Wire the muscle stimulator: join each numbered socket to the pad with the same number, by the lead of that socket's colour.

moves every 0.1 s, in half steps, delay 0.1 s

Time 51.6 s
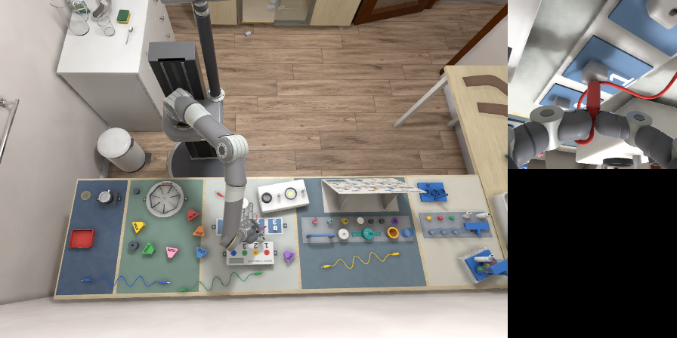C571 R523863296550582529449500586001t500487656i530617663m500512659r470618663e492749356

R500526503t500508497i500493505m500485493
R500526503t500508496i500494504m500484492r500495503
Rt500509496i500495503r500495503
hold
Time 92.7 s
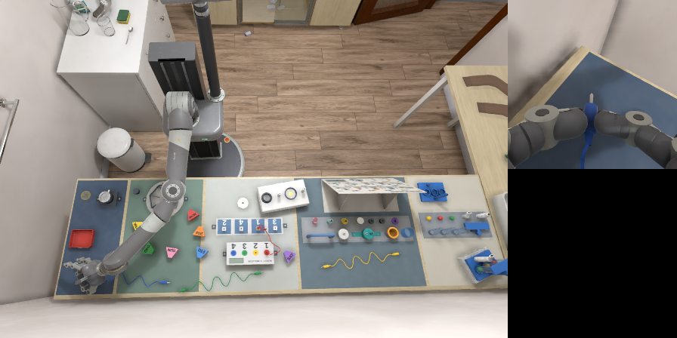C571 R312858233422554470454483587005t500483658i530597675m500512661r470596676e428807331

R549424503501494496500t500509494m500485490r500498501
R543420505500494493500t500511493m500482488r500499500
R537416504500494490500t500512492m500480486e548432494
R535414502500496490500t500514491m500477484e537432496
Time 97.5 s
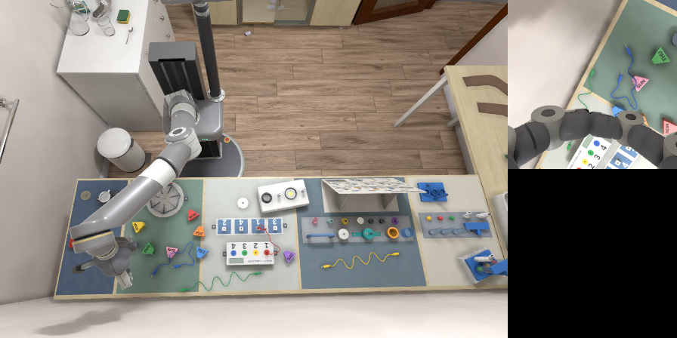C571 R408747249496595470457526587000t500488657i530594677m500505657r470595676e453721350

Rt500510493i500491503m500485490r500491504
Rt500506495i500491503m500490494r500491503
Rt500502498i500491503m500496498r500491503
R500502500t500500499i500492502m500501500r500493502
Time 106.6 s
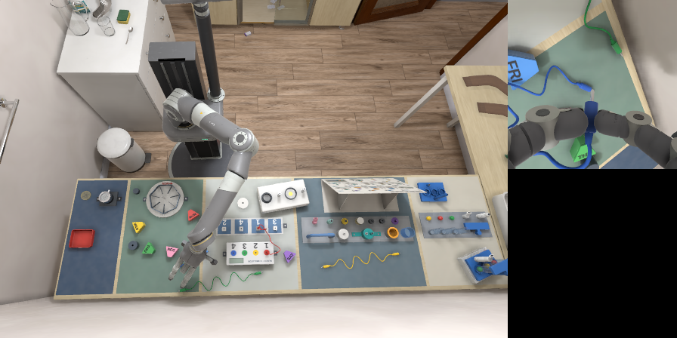C571 R447831254469590470460459418005t500484658i530595676m500512661r470594677e504756366

R562492512525476517500t500514491i500498501m500477485
R561494511525476517500t500511494i500496502m500482489r500497501
R558496511523476519500t500509495i500498501m500485491r500499501e506514502
R560498512523476519500i500500499e507522500
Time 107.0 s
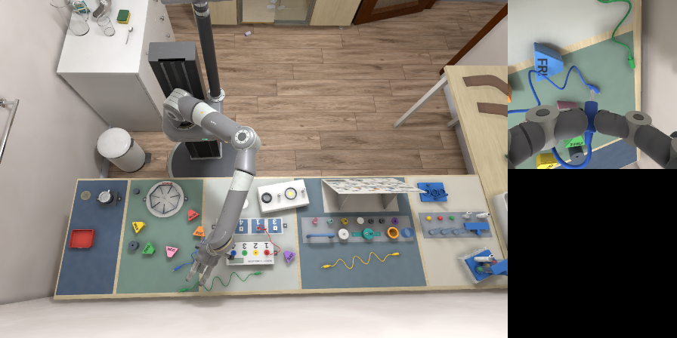C571 R460829257461590479482470406005t500484658i530592678m500512661r470592677e506757368

R561500511523476519500r500501499
R558504511522476520500i500502499r500501499
R560510512519476521500r500502499
R561514514519474521500
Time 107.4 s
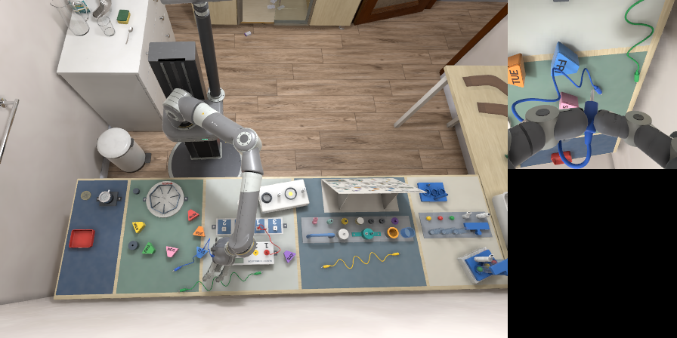C571 R473830260450586485504485401005t500484658i530594676m500512661r470593677e507762368

R561522514518474523500
R560532512516474523500
R555546512513474524500
R546558511508476523500e516562516
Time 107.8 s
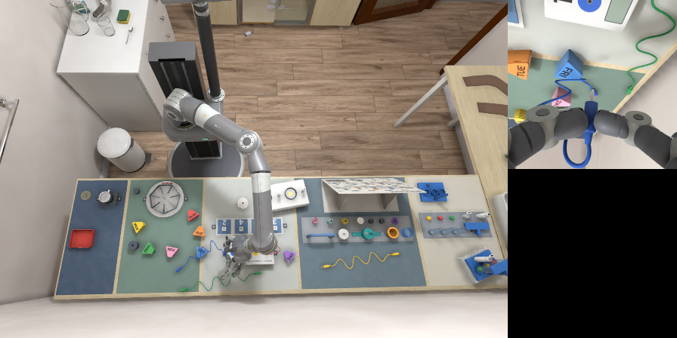C571 R486836263439577484525500403005t500483658i530594676m500512661r470594676e510770370

R533564509505480518500e515562520
R520560507501484513500
R508550503
R503540502499496502500
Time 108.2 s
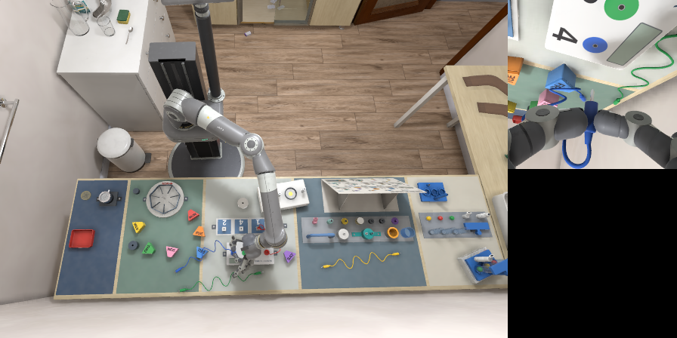C571 R491849264433571478536505407005t500483658i530594676m500512661r470594676e512781373

R500522500t500510494m500483490
Rt500509495m500485491
R500498500
Rt500509494
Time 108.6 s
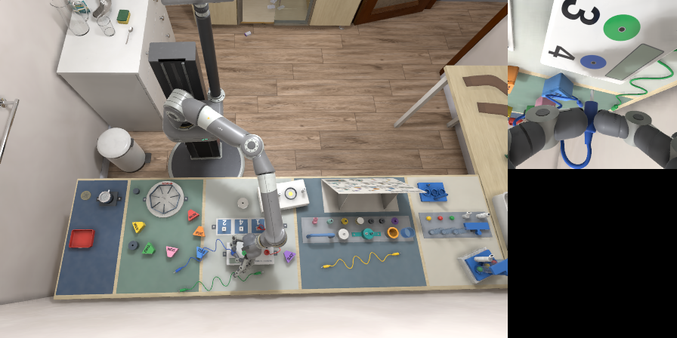C571 R491852264433571477536504407005t500483659i530594676m500511661r470594676e512783373

R500504500
R500518503
R502532504
R502534501500500503500
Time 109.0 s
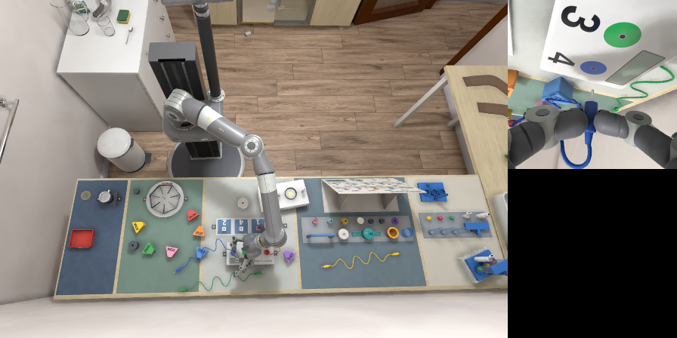C571 R491856264433571477536504407005t500483658i530594676m500512661r470594676e512785373

R500528500
R499522502
R499516502
hold
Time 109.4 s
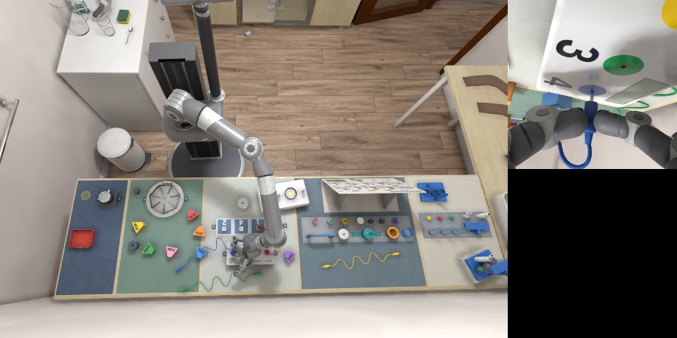C571 R491861264432570477536505407005t500483658i530594676m500512661r470594676e511788372

R500504500t500510494i500501500m500483490
Rt500512493m500480487
Rt500514492m500478485
R500504500t500516490m500474482
R500510500t500518488m500472479
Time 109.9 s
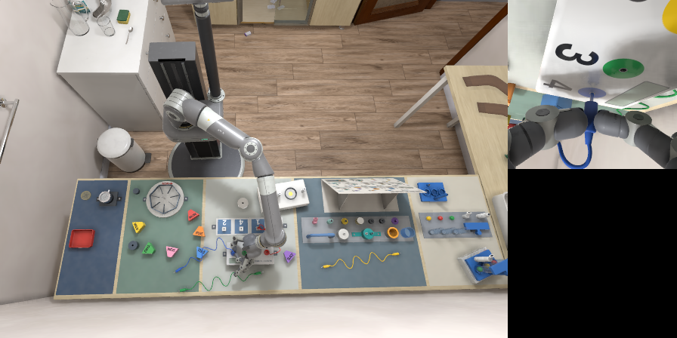C571 R491861264432570477536505407005t500484658i530595676m500512661r470594676e511788372

R500516500m500471478
R500518500t500519488
R500516500
R499518502
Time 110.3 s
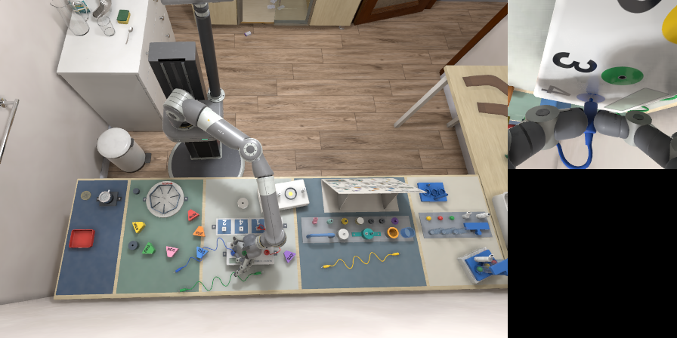C571 R492862264432570477536505407005t500484658i530595676m500512661r470594676e511789371

R499520502501500498500
hold
hold
hold
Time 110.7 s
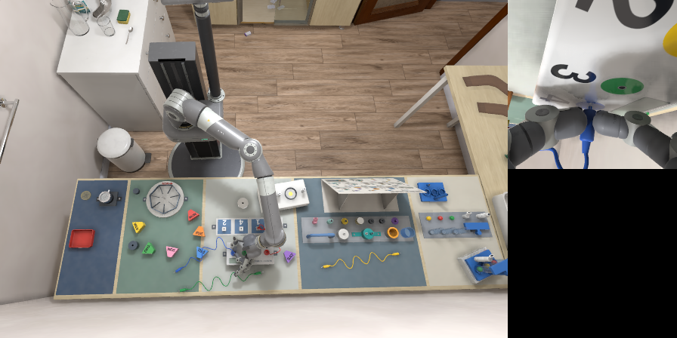C571 R492864264433570477536504407005t500483660i530596676m500511660r470594676e511790372

Rt500515490m500478486
Rt500506497i500499500m500492496
R500506500t500499500i500500501m500501500
Rt500498500i500501500m500502500
Rt500496500i500499500m500504500
Rt500495500m500505500
